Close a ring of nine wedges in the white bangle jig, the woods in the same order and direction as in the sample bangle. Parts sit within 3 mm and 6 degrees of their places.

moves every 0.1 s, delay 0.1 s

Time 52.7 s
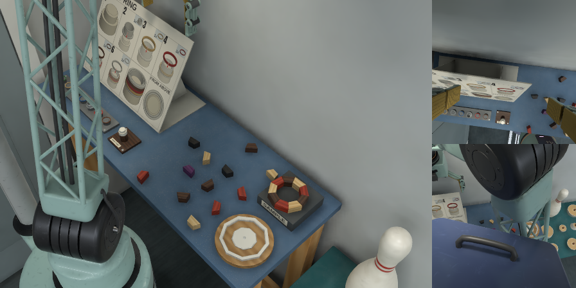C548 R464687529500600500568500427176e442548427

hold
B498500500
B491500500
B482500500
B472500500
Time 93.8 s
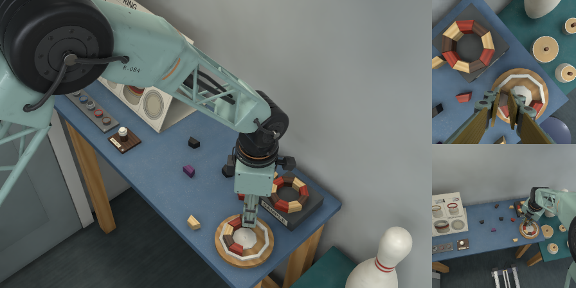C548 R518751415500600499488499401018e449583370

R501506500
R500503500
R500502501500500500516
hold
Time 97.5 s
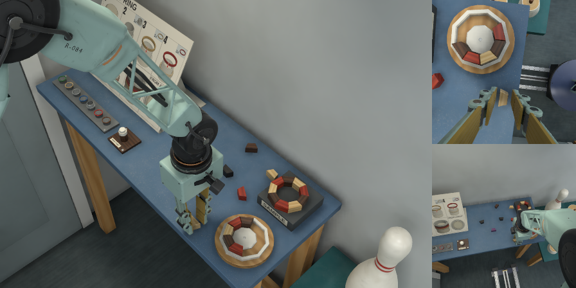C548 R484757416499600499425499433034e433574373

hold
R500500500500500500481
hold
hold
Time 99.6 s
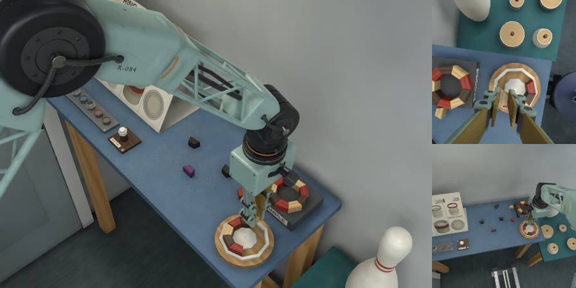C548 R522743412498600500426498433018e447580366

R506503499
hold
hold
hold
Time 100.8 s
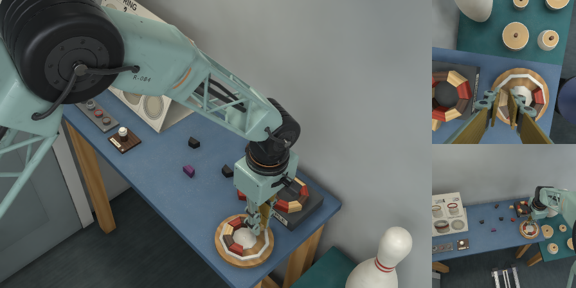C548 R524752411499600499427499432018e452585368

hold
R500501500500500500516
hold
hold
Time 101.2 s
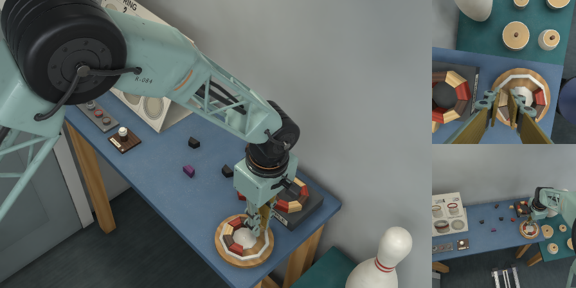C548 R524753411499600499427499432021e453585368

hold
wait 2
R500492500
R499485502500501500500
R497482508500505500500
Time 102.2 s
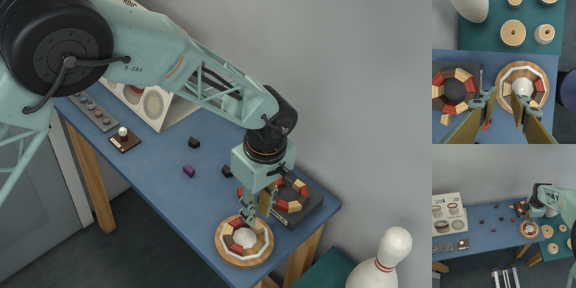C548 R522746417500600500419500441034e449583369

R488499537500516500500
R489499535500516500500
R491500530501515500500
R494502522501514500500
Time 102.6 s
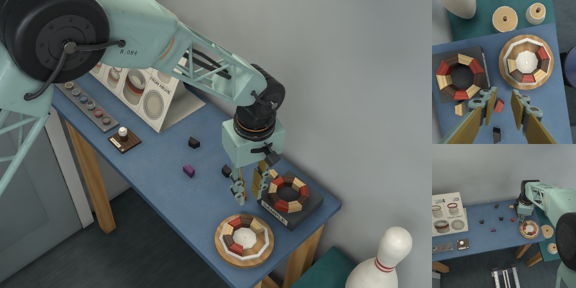C548 R518746431500600499408499462034e446585378

R495504516501513501500
R497507510501510501500
R499508505501506500500
R499506502
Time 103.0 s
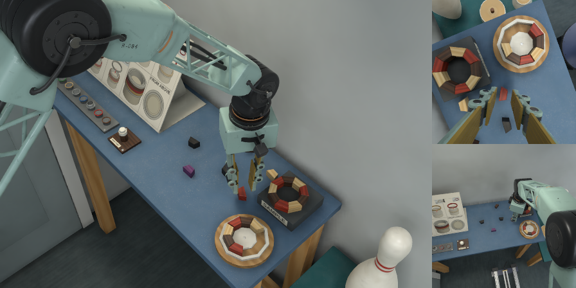C548 R516747439499600499402499479034e445587382

R499504501
R500502500
hold
hold
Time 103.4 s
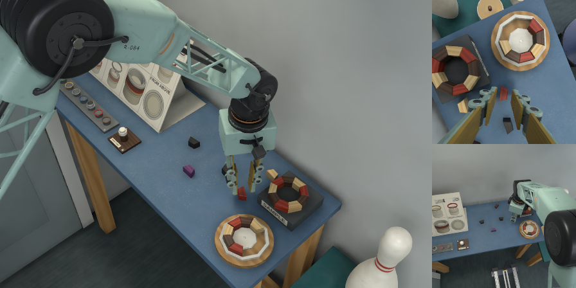C548 R515749439499600499402499481034e446588383

hold
R499506500
R499512499
R499516499
R499514499
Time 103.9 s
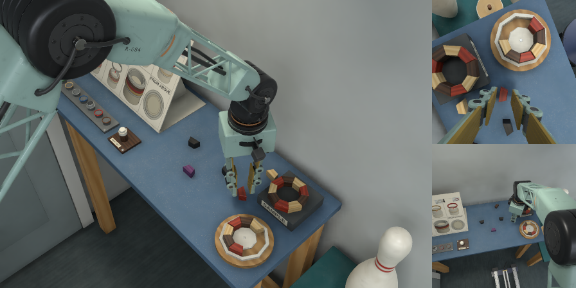C548 R515752439499600500402499481034e447589383

R499510500
R500507500
R501504500
hold
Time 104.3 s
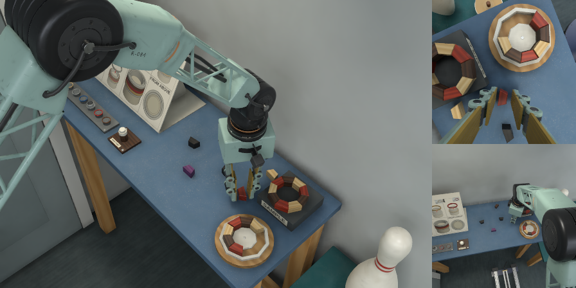C548 R515756439499600500402499481034e448591384

hold
R500500500500500500481
hold
hold
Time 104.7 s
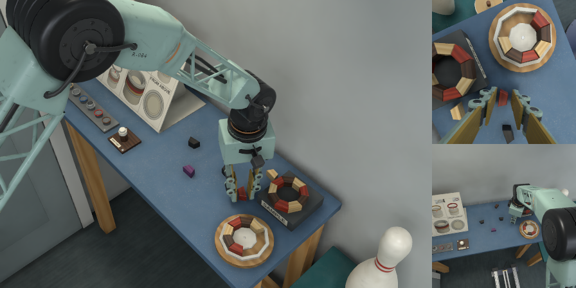C548 R515757439499600500402499481034e448591385

hold
hold
hold
R500498500500500500495
R500491500
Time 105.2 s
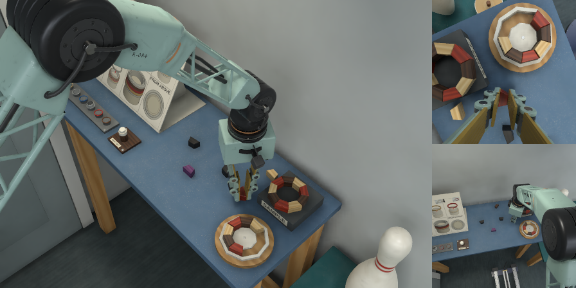C548 R515757439499600500402499481018e448591385

R500483498
R503475488500502500500
R507473476500503500500
R512477460500504501500
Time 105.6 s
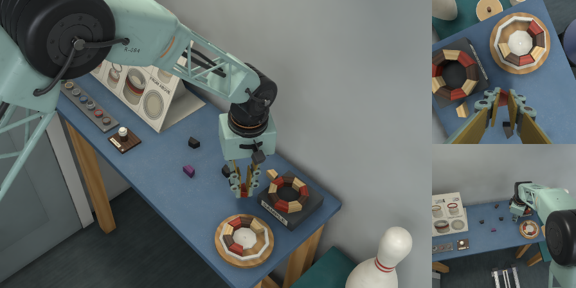C548 R516749436500600500401500483018e446588382

R516486450500505501500
R516494446500505501500
R515498450499505500500
R512501460498505500500
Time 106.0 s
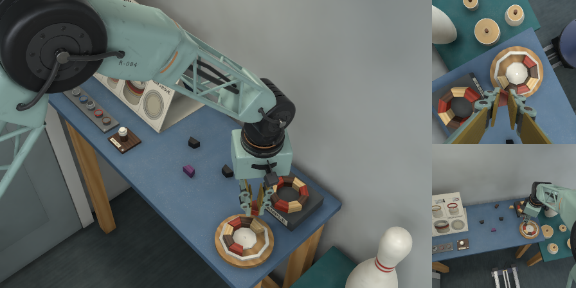C548 R522744416499600502401499489018e447581369

R509503471498504500500
R506504483498503500500
R503503490
hold
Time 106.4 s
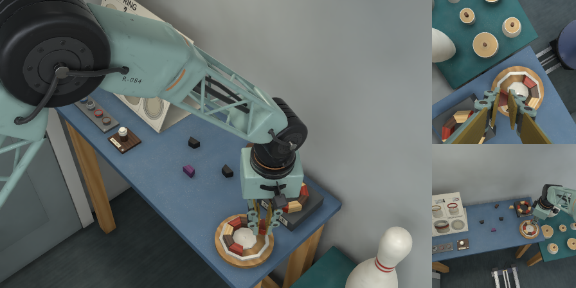C548 R526745405499600501400499495018e450580362

hold
hold
hold
R500505500
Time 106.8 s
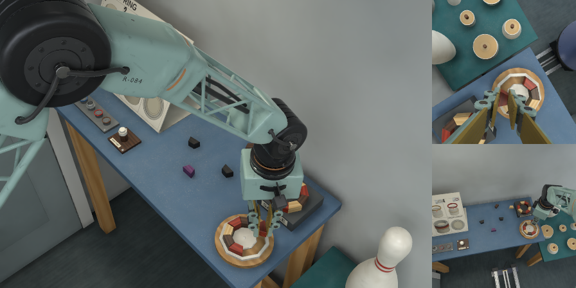C548 R526745404499600500400499495018e450580362

R500509500
R501513500
R500513500
R500512500
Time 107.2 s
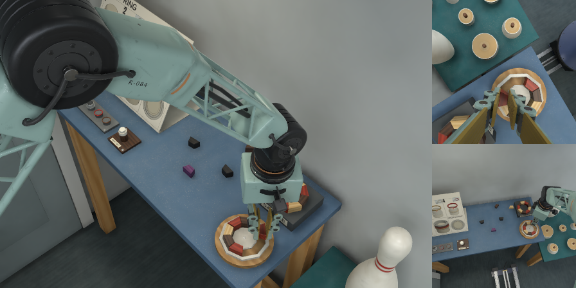C548 R526749404499600500400499495018e452582363

R500510500
R500507500
R500506500
hold
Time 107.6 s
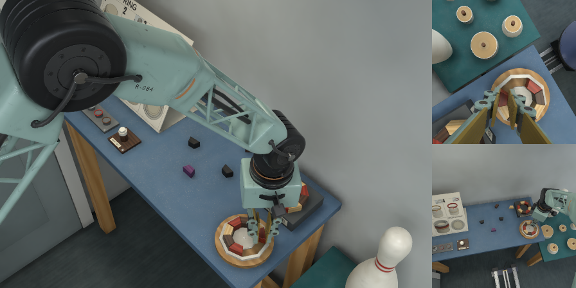C548 R526753404499600500400499495018e454584364

R500501500500500500516
hold
R500501500
hold
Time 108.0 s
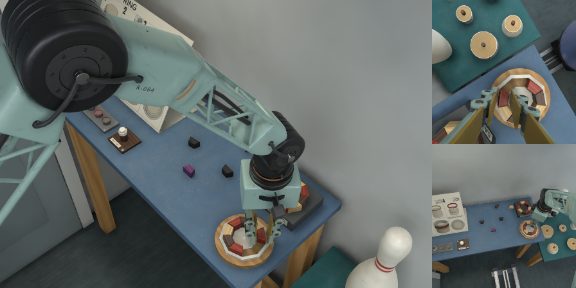C548 R526754404499600500400499495034e454584364

hold
hold
R500492500
R499483501
R499476507499495500500
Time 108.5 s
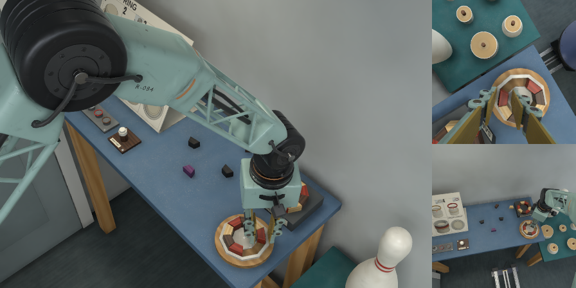C548 R526752404499600500400499495034e454584364

R500477515499489500500
R500483525498485500500
R499490530497483500500
R498497536497481499500
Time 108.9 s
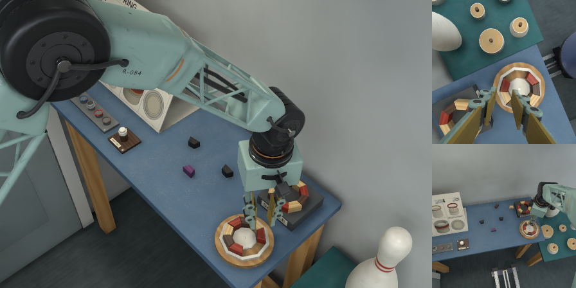C548 R525743411500600498402499479034e449581365

R498500539497481499500
R497501540498481499500
R497502540498481499500
R497500538498481498500
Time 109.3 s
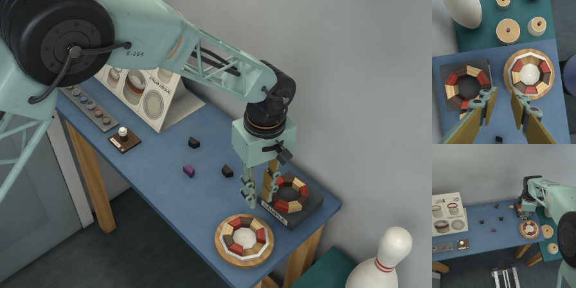C548 R524743427502600494412499453034e448585376

R496499539499482498500
R496500539499482498500
R498500540499481498500
R498499540499481498500
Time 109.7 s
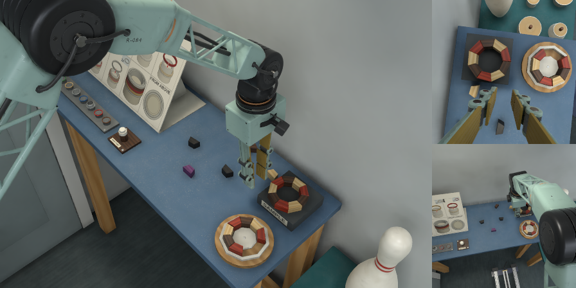C548 R523743443506599492427498431034e445589386

R497500539499481498500
R498501538500481497500
R498501539500482497500
R498501539500482497500
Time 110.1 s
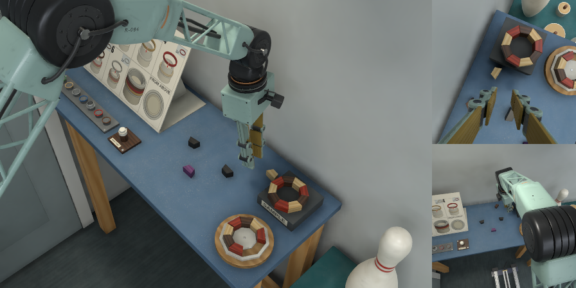C548 R521743459511599492449498414034e443594395

R498503539500481497500
R498507535501481497500
R498513531501481497500
R499515524501483497500
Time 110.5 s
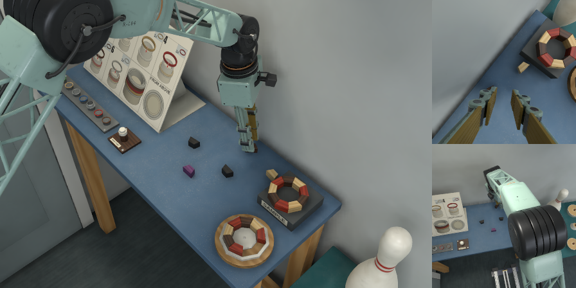C548 R520745475516599494474498404034e440599403

R499512518501485497500
R499506510501489498500
R499504505501493499500
hold
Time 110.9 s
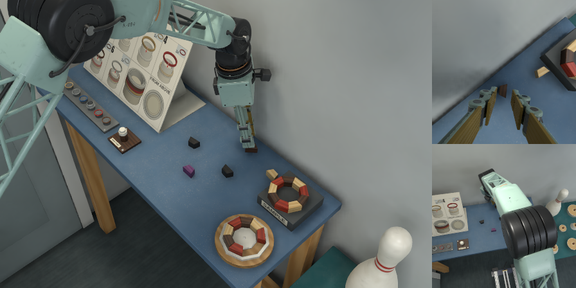C548 R520749481519598497493498400034e439602408

hold
hold
R500506500
R500512501
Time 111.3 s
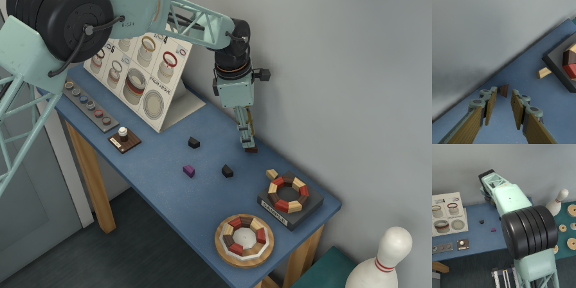C548 R520749482520598498494499400034e439602407

R500516500
R499514499
R499510499
R500507499
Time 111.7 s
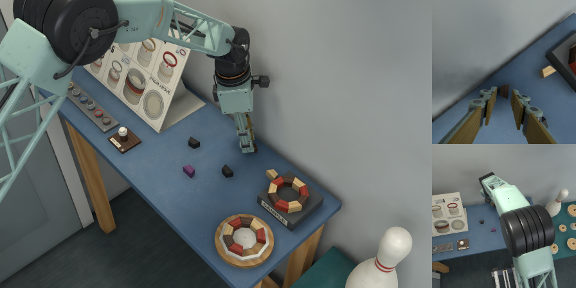C548 R519755481519598498494499400034e440604409

R500504500
hold
hold
R500500500501500500481
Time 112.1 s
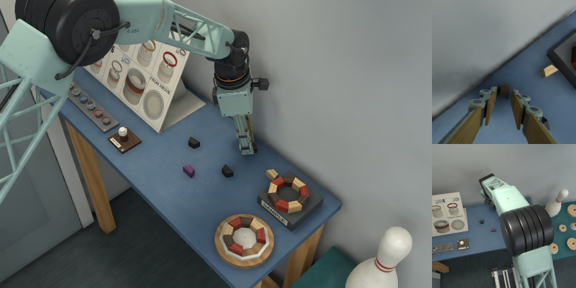C548 R519757481519598498494499400034e441605409

hold
R500500499500500500500
hold
R500498500
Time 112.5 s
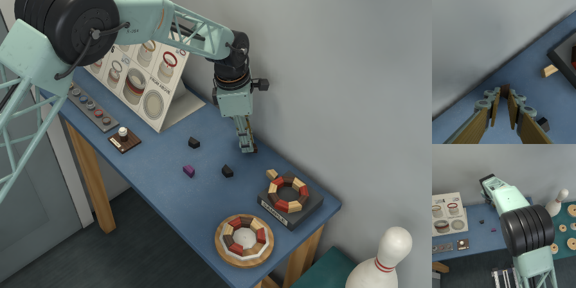C548 R519757481520598498494499400018e441605409

R501491500
R500483499500499500495
R500476490500496500500
R500474480500492500500
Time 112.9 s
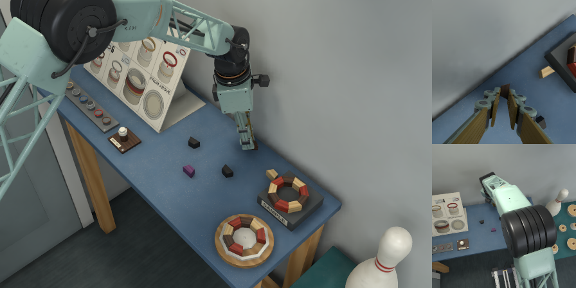C548 R519752481520598499495499400018e440603408

R501478467500488500500
R500485457500486501500
R500492451500485501500
R500495448499485501500
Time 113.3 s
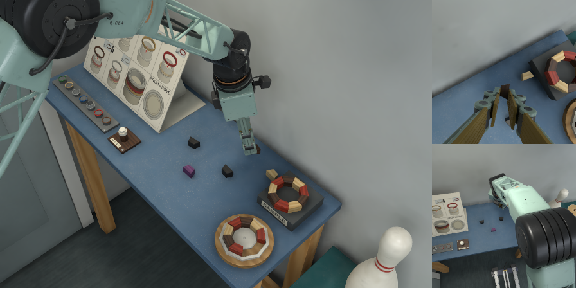C548 R520744466521598503513500401018e438592397

R501498447498485501500
R501500447498485501500
R502500447499485501500
R501498447499485501500
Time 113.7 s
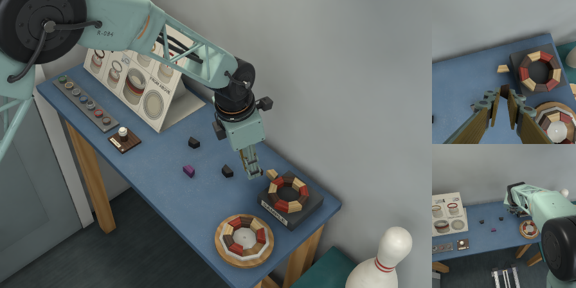C548 R520744444520598507535500406018e438582383

R500498446499485501500
R500499446498485501500
R501500446498485501500
R501500446498485501500
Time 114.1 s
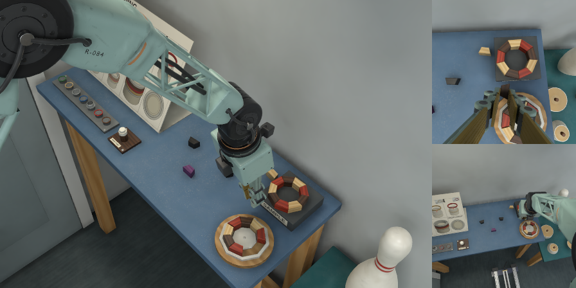C548 R521743422518598512555500417018e439575368

R501500449499485501500
R501501456499485501500
R501501466498486501500
R500503476498488501500
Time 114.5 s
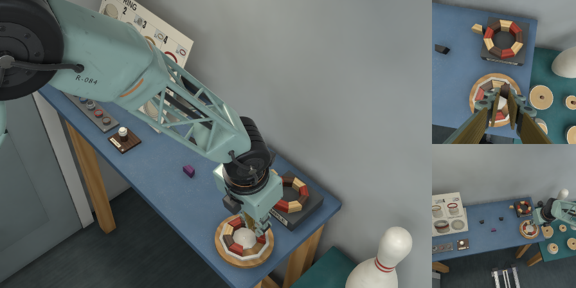C548 R521743402515598515572500431018e441571355

R500504486498491500500
R500504492499495500500
R500502496499498500500
hold
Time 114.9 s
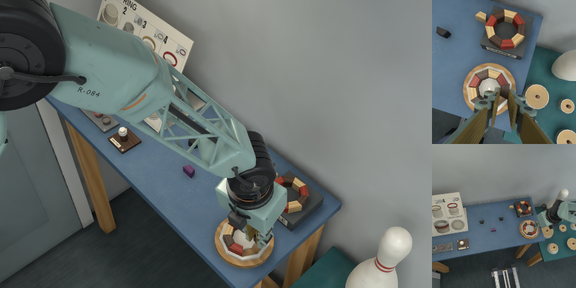C548 R522744396512598516579500439018e442571351

hold
hold
R499505500
R499510499
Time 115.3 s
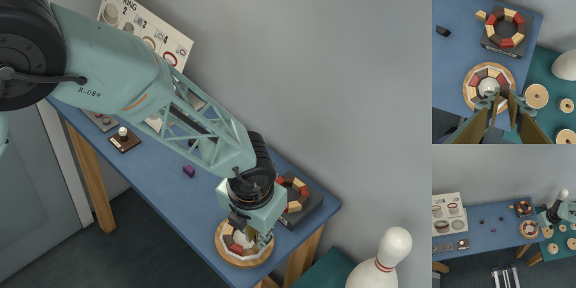C548 R522744396512598515579499439018e442571351

R499514499
R499513499
R499512500
R500511500
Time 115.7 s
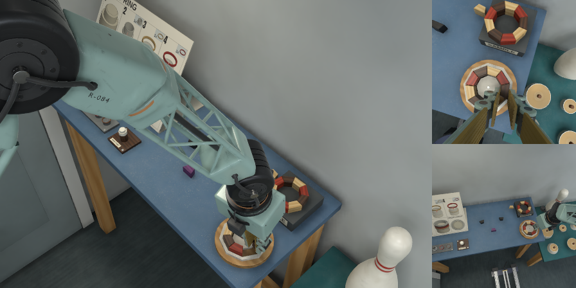C548 R521750396512598515579499439018e445573352

R500508500
R500505500
R500503500
R500502500500500500516
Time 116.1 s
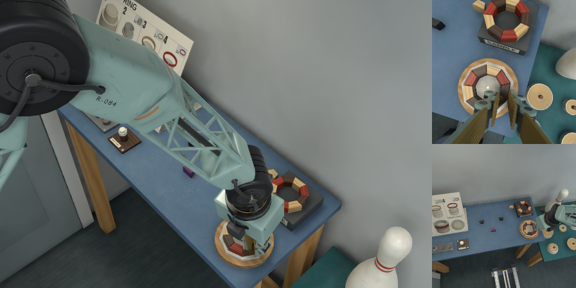C548 R521753396512598515579499439018e447575353

hold
hold
hold
hold
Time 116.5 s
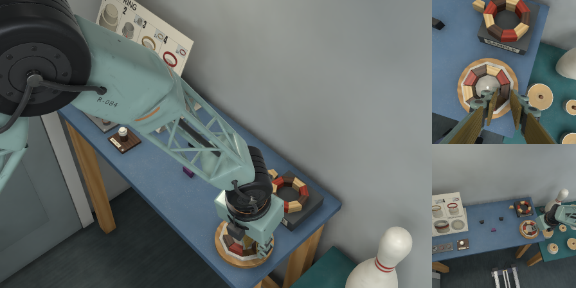C548 R521753396512598515579500439034e447575353

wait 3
R500492500
R501483501500501500500
R501475504499505501500
R502475508497510502500
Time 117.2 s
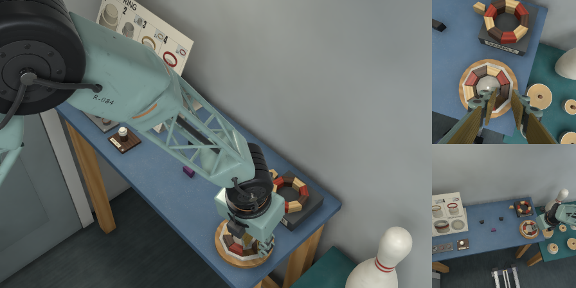C548 R521750396513598515579499439034e445574352

R504480513496515504500
R505487517495518505500
R506495521495519505500
R506499523496519505500
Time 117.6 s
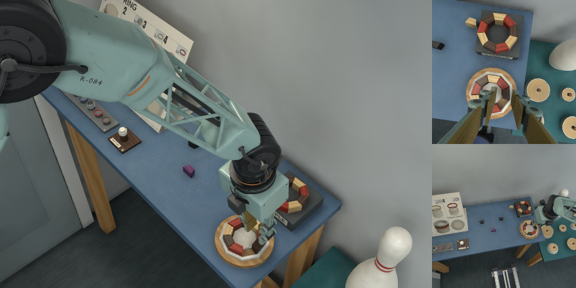C548 R522741401510599509566500425034e442572355

R507500523497519505500
R508502522497519506500
R507502523497519506500
R507502523498519506500
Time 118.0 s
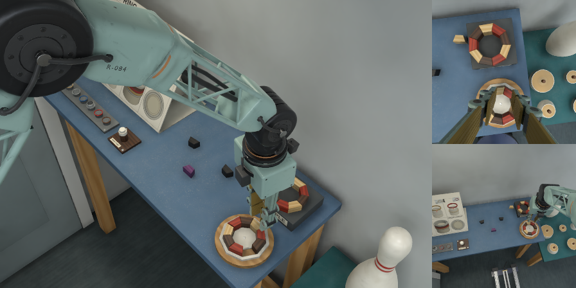C548 R525741410504600501542499409034e446578364

R507502522499519506500
R507501522500519506500
R506501524500519506500
R505501524500519506500
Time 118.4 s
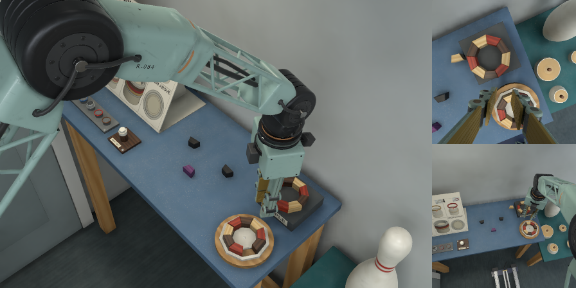C548 R528741419495600498516499401034e452586371

R505502523501519506500
R506502522502518506500
R507501522502519506500
R507501523502519506500
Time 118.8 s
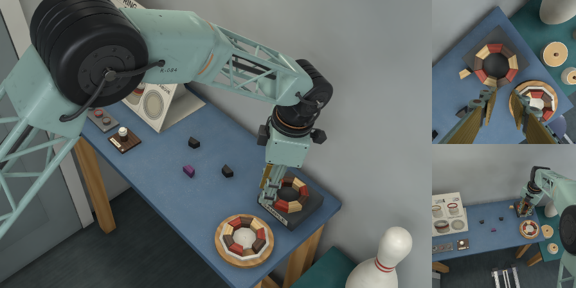C548 R530741429486599500489498401034e458594375

R507501523503519506500
R507501523504519506500
R506500522505519506500
R505500523505519506500
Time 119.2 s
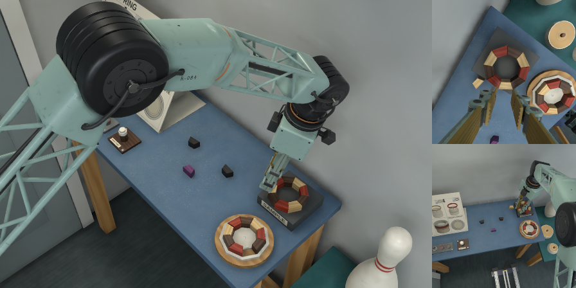C548 R533741439478597507462498408034e464601378

R505500523505519505500
R506503523505519505500
R506508521506519505500
R505514518507519504500
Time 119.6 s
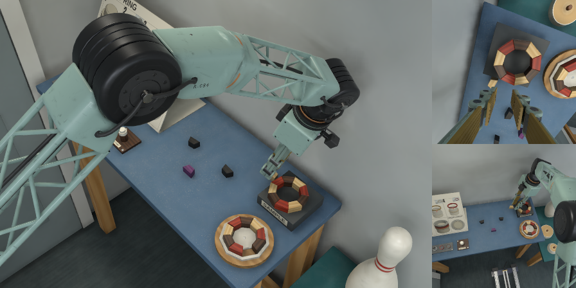C548 R535741449474595517438498421034e468606379

R504515514507518504500
R503510510506516503500
R504506506504512501500
R502503503503507500500
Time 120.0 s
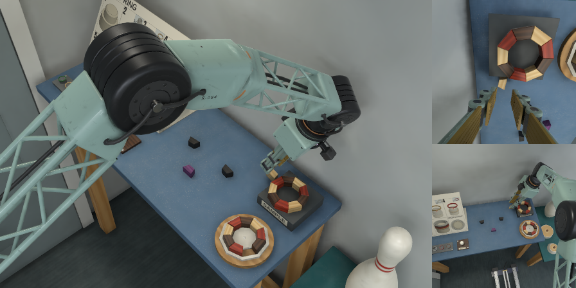C548 R537746455474592530421498439034e471609378

R501501501502503500500
hold
hold
hold
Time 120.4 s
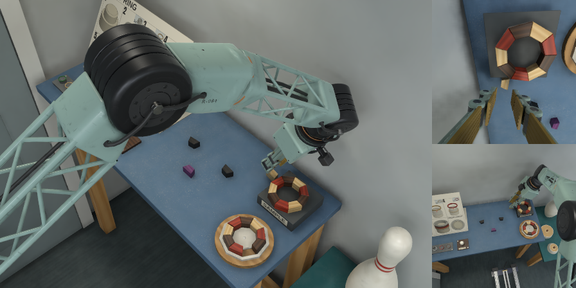C548 R537747456475591534417499444034e471608376

R500506499
R500513499
R500516499
R500514499
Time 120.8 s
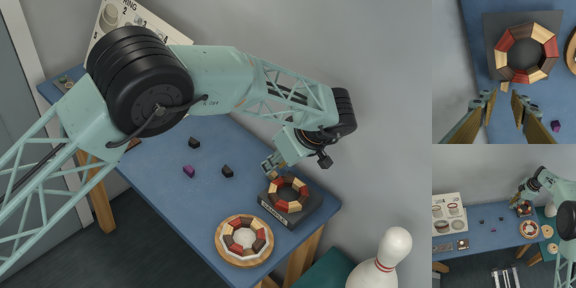C548 R537751456475591534417499444034e472609377

R500510499
R500508500
hold
hold
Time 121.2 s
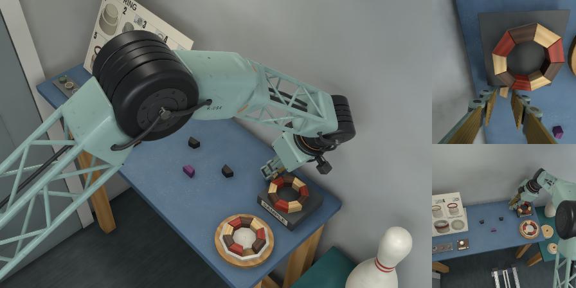C548 R537754456475591534417499444034e473611377

R500500500500501499481
hold
R500500501500500500500
hold
